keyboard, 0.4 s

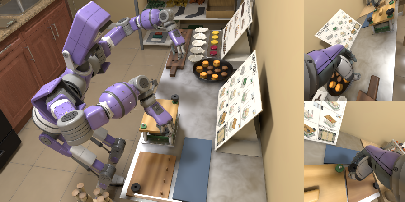R -28 801 740, 0 100 0, 70 0 -71, 29, tips 16 25 125, 24 68 126, 6 69 125, -10 42 56. L 64 785 1297, 0 100 -1, -52 1 85, 42, tips 15 -18 125, 23 -76 125, 6 -75 126, -10 -40 66. Base. Camera 936, -7 65 76, 99 10 0

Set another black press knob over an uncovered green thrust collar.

R> d17 r9 w31 q6 x15
